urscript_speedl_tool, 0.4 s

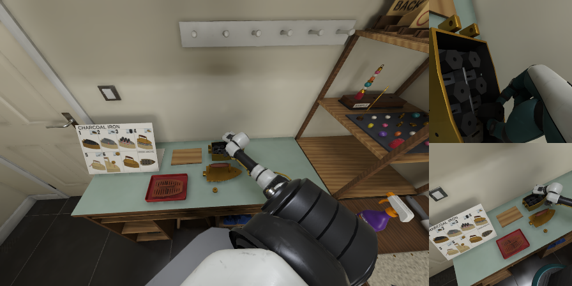R 95 686 653, 22 91 36, -68 -12 72, 11, tips 15 28 124, 16 64 125, 7 45 63, -10 43 56, -22 42 51. Base. Camera 761, 0 72 70, 100 0 0

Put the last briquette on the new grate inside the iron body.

speedl(in_tool([0.016, -0.006, 0.037, -0.01, -0.01, 0.00]), a=5)
rq_move(255)
set_thumb([0.000, 0.000, 0.000])
set_index([0.000, 0.000, 0.000])
set_middle([0.000, 0.000, 0.000])
set_ring([0.000, 0.000, 0.000])
set_little([0.000, 0.000, 0.000])
set_base([0.000, 0.000, 0.000])
